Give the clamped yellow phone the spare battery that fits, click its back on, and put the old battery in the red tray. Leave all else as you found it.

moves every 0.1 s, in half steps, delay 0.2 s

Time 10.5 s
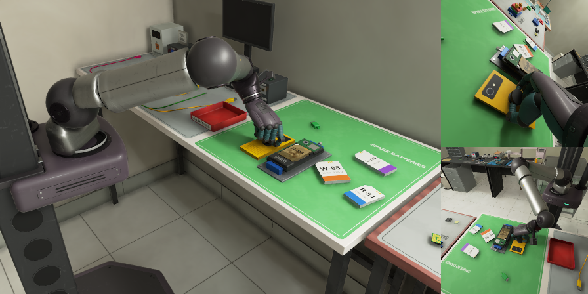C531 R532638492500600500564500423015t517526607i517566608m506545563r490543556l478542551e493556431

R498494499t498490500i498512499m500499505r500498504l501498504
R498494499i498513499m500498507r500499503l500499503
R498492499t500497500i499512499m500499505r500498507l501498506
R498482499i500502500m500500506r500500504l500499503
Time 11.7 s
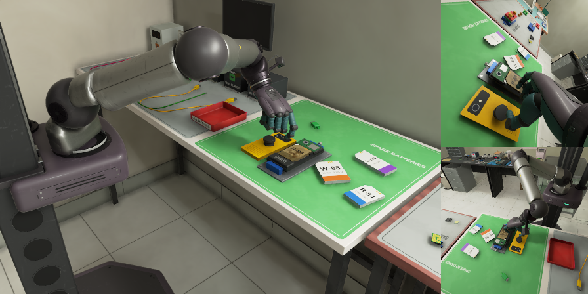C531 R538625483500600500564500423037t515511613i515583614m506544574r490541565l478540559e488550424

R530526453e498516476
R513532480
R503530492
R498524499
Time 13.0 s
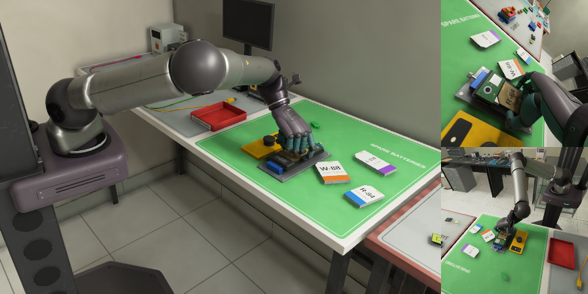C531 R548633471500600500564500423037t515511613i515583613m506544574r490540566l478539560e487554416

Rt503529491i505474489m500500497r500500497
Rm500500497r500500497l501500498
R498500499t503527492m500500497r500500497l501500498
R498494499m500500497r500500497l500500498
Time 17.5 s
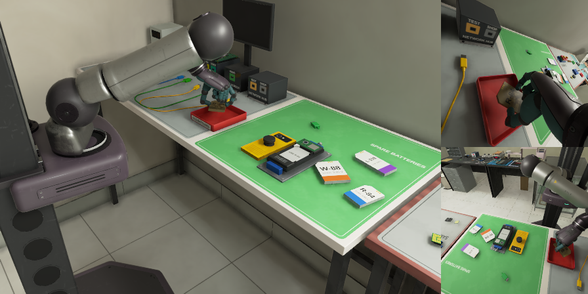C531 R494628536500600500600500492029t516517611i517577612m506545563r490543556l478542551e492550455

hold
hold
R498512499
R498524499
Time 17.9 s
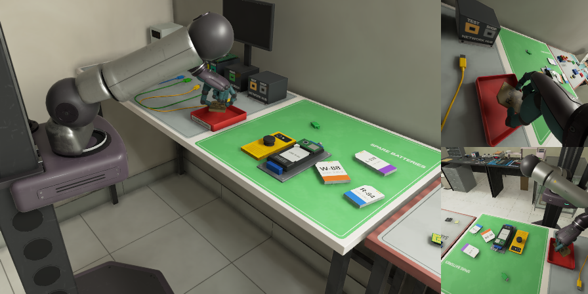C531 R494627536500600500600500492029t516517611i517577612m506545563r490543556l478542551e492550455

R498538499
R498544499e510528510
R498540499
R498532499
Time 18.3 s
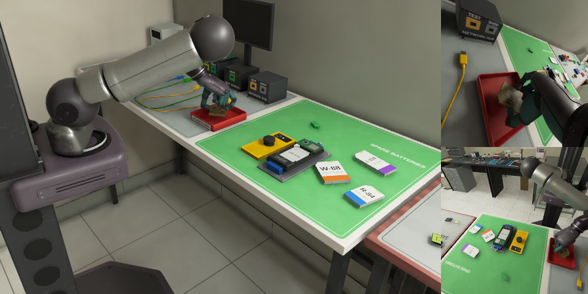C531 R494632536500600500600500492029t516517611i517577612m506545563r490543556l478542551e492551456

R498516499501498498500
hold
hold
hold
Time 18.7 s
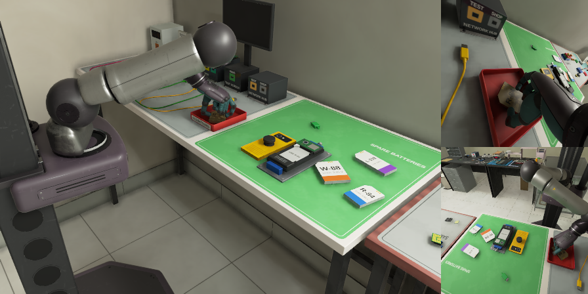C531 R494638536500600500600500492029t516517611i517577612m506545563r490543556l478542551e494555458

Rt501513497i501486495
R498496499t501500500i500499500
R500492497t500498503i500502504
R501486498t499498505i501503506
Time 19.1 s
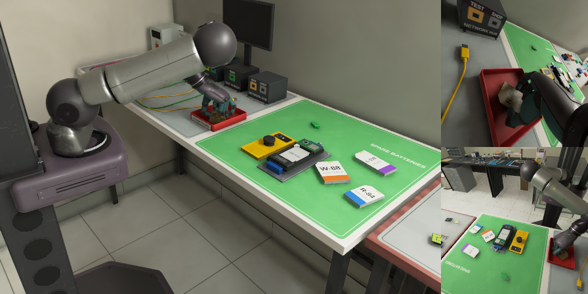C531 R494638536501600500600499492029t516517611i516577612m506545563r490543556l478542551e494555457

R500476497t498499504
R500466497t500498503i500501501m500500501
R504444491500502500500t500496502i499502500m500499505r500499502l500500503e493476480
R514428481500506500500t500496498i498503498m500499511r500497510l501497508e491470466
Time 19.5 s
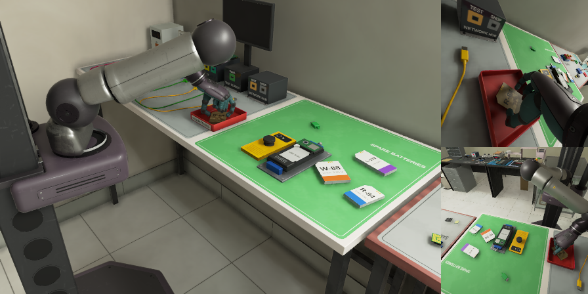C531 R494635536500600500600500492033t515515615i517580618m506545563r490543556l478542551e493554457

R540438453500514500500i499503498m500500507r500498507l501498505e490472443
R563462425500520500500m500500506l500499503e490480426
R579486404500526500500r500500502l500500502e491488411
R585496399500526500500e491494411
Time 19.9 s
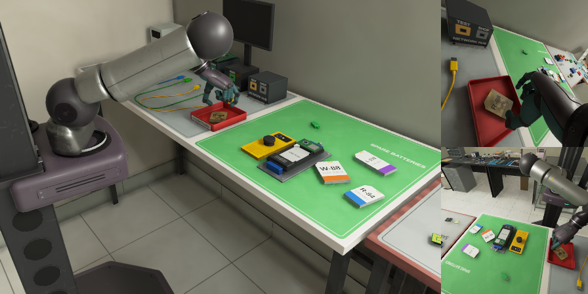C531 R498625531501600500599500487037t515511614i515583616m506544572r490541563l479539557e491549451

R585498399502528501500m500500501r500500502e488498416
R585498399502528501500r500500502e486500422
R583500398500528500500e483500425
R585500396500528500500e483504433
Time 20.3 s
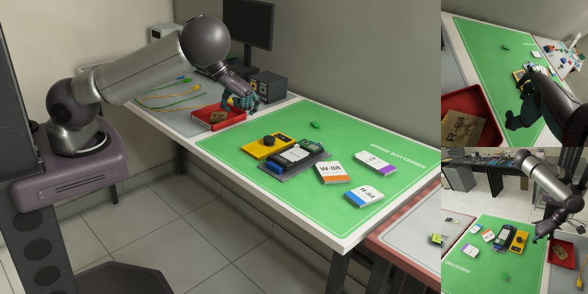C531 R513624514500600501596500471038t515511614i515583615m506543574r490541565l478539559e490547436

R585500399500528500500e484506438
R585498399500528500500e484508444
R585498399500528500500e486508452
R585498399500528500500e487508458
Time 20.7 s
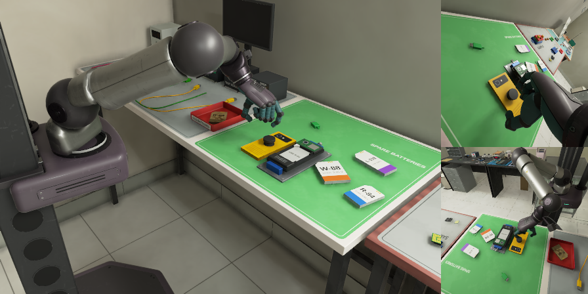C531 R529624496499600501589501455038t515511614i515584615m506543574r490541566l478539559e487547423

R585498399500528500500e489510462
R584498400500526500500e493514470
R585498399500526500500e495516474
R585500399500528500500e498518479
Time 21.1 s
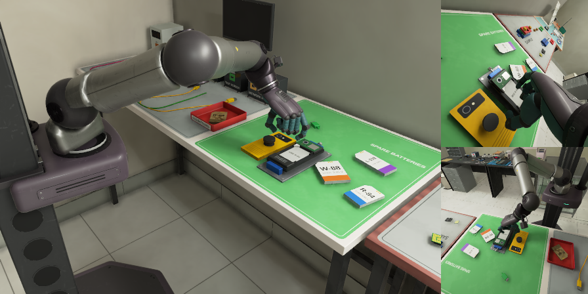C531 R544624478499600501580502441038t515511614i515584615m506543574r490541566l478539559e484549415

R583500398500528500500e502520487
R582498399500528500500e506522492
R584498400500528500500e512524501
R584498400500528500500e515528506
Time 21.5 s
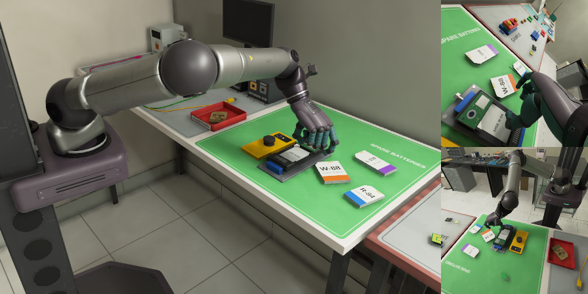C531 R559624460498600502569502428038t515511614i515584615m506543574r490541566l478539559e483552411

R584498400498528499500e517532510
R580502402498526499500e523534519
R569516417498522499500e525538523
R552532436500518500500e522540521
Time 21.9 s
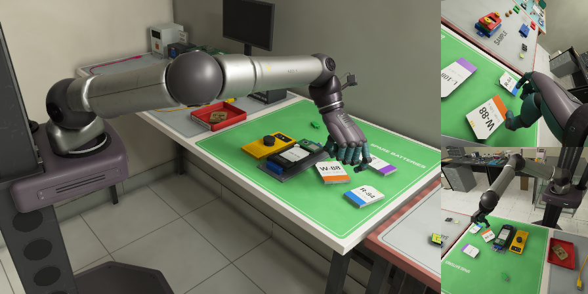C531 R575624442498600502556503417038t515511614i515584615m506543574r490541566l478539559e486557411

R532538464e516534515
R513532482e511526506
R502522497
R497512500
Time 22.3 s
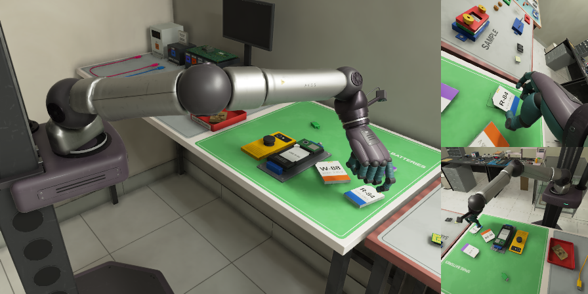C531 R584629431497600503548504412038t515511614i515584615m506543574r490541566l478539559e490564414

R497506500
hold
hold
hold
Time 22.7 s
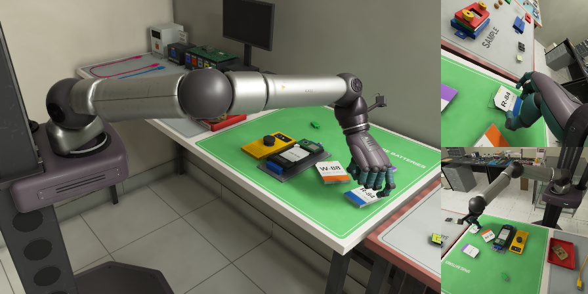C531 R584632431498600502548503412038t515511614i515584615m506543574r490541566l478539559e490566414

hold
hold
R498498503
R496496505
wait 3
R494506501498502499500
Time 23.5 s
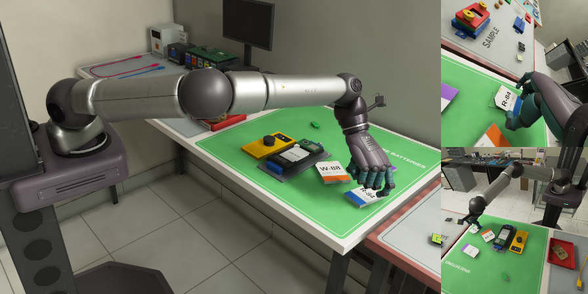C531 R584632432498600502548503412038t515511614i515584615m506543574r490541566l478539559e490565414

R494516501497502498500
R494528501495500496500
R496534502
R496532502
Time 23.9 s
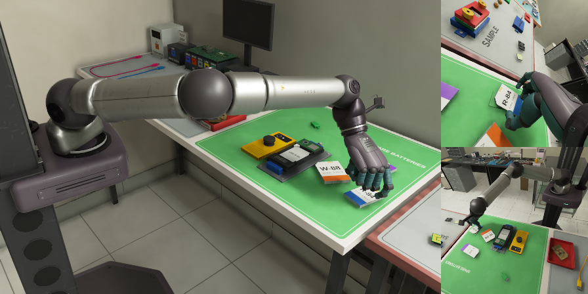C531 R583634432499600501547502412038t515511614i515584615m506543574r490541566l478539559e490566414

R497522500500500497500
R498512499
Rt500502497i500497496
R497502500t500503500i500497500r500500499
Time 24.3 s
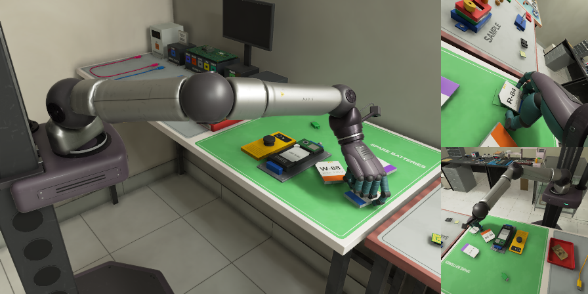C531 R583639432500600500547500412038t515511614i515584615m506543574r490541566l478539559e491568414

R497504500t500507499i500493499m500500497r500500497l501500498
Rt501510498i501491498
R497504500t501511497i502489497m500500497r500500497l501500497
Ri501490498m500500497r500500497
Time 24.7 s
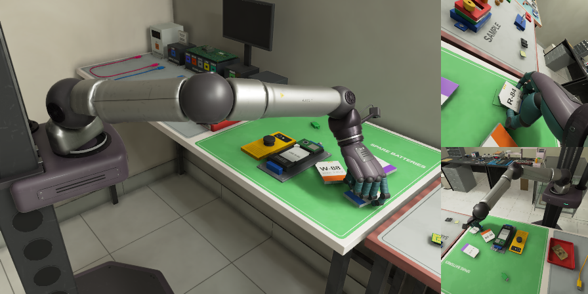C531 R583639432501600500547500412032t515514613i515580614m506544573r490541565l479539558e491568414

Ri501491498m500500497l500500498
Rm500500497r499500497l500500498
Rm500500497l500500498
Rm500500497r500500497l500501498
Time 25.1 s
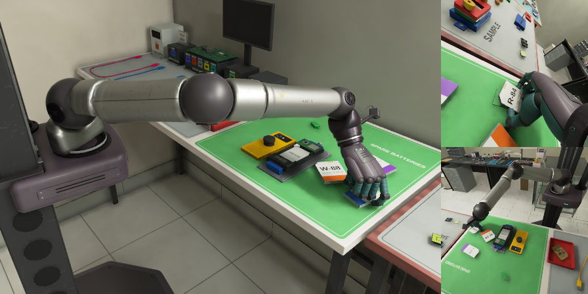C531 R583640431501600500547499412030t515516611i515578612m506544569r491540561l479539555e491568414

hold
Ri501491498m500500497r500501497l500501498
hold
R498492503
R498478503t500509498m500501499r500501499l500501499e500498500
R496452502e497486498
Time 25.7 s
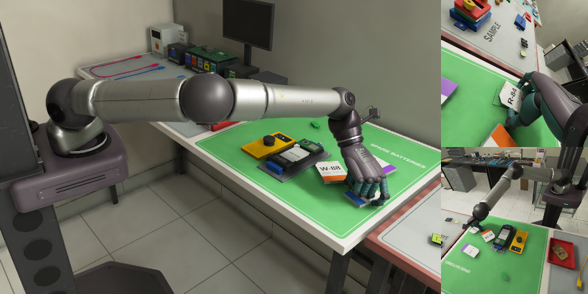C531 R583640431501600500547499412030t515516611i515579612m506544564r490541557l478541552e491568414

R493432502
R475428524500496500500r499502499
R453440550500492500500
R428462576500488500500e483458490
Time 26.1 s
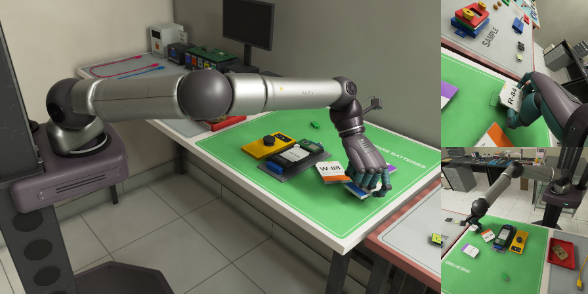C531 R583632432501600500547500412031t515516611i515578612m506545563r490542556l478542551e490566414

R416482590500488500500e483466490
R409496597499486502500e487470498
R406498600499486502500e492476504
R406500600500484503500
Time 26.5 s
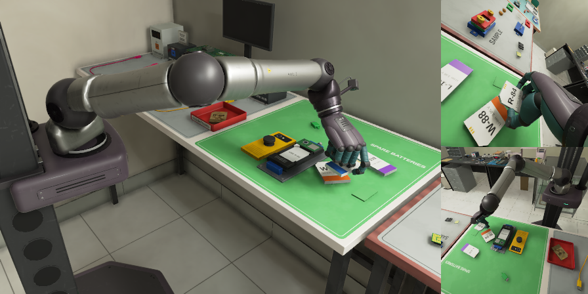C531 R571626445501600500553499415031t515516610i515578612m506545563r489543556l478542551e487558412

R407500598502484501500
R417504588502486501500e503486520
R431508573500490500500e506494519
R455514547500494500500e509506514
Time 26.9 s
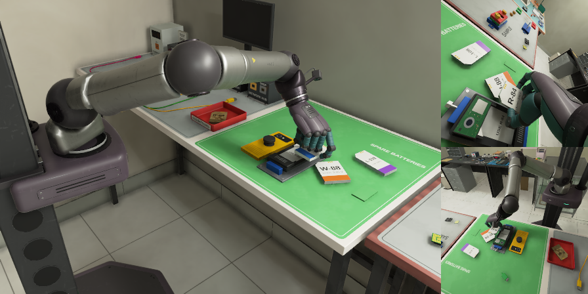C531 R555626463500600500561500421031t515516610i515578612m506545563r489543556l478542551e485553413

R477518525
R491516508502498501500
R496514502
hold
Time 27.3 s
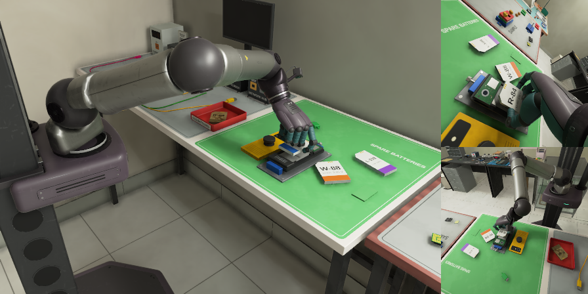C531 R548629471501600500564499423031t515516610i515578612m506545563r489543556l478542551e486553416

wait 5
R498498499
hold
hold
R499502502498502499500
R500504503
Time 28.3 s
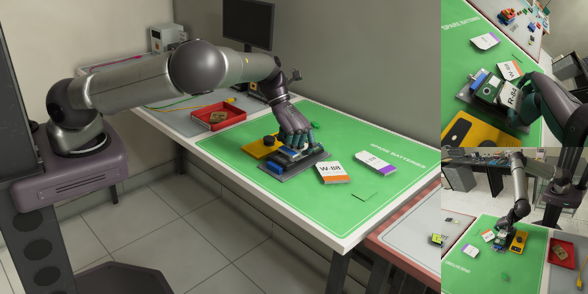C531 R548630471500600500564500423031t515516610i515578612m506545563r489543556l478542551e487553416

R500508503
R500510500
R497510500
R497510500
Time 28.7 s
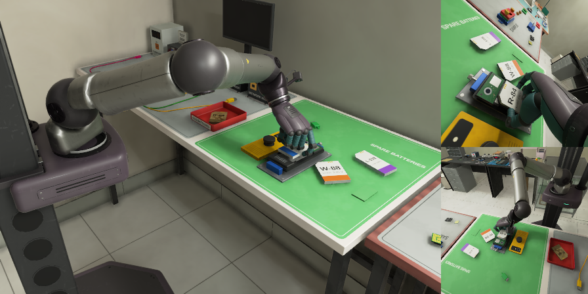C531 R548631471500600500564499423031t515516610i515578612m506545563r489543556l478542551e487554417

hold
hold
R498500499
hold
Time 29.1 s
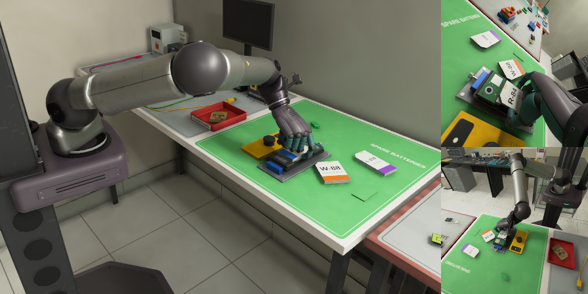C531 R548633471501600500564499423031t515516610i515578612m506545563r489543556l478542551e488555417

hold
hold
R497494500t501507499i501493498
R497490500t500502500i500497500
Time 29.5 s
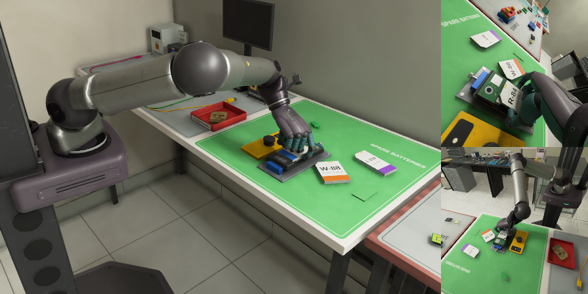C531 R548633471500600500564499423031t515516610i515578612m506545563r489543556l478542551e488555417

R497486500t500499502i500501502
R498484499i500502503
R498480499t499500502i500501503
R498478499t499500502
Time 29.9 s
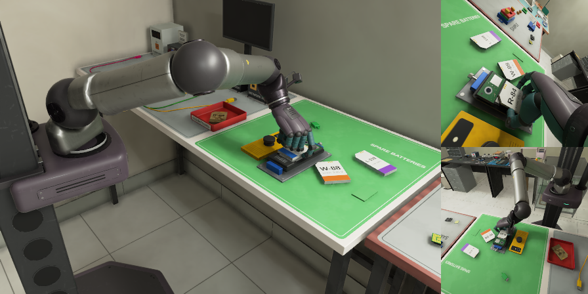C531 R548632471500600500564500423033t515514612i515580614m506545563r489543556l478542551e487554417

R497482500t500499501
Rt501501496i501497492m500499511r501497510l501497508
Rt502502493i502493492
R500500500i501498493l501498507
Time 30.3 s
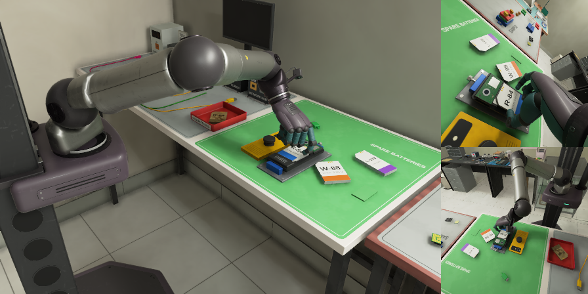C531 R548629471501600500564499423034t515514614i515581616m506545563r489543556l478542551e486552417

R500502500t500502497i500498498e504510501
R498506499t501504499i500498500
R497512498t500502500i500497500
R498518496t501506499i501493498m500500498r500500498l500501498
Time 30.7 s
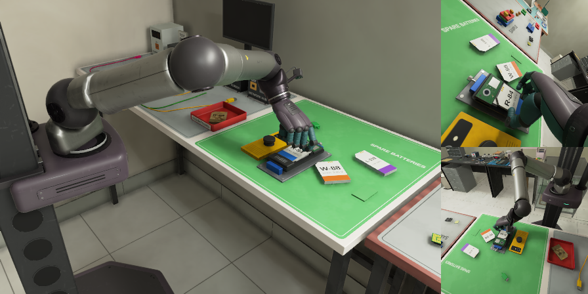C531 R548629471500600500564499423028t516517607i516576608m506544574r490540566l479539559e487552417

R498522496t500501499i500498499m500500501r499500500l500501500
R498522499t500505499i500496499m500500499r500500499l500500499
R498522499t500499500i499503501m500500501r500500501l500500501
R498522499t501499500i499504501r500500501
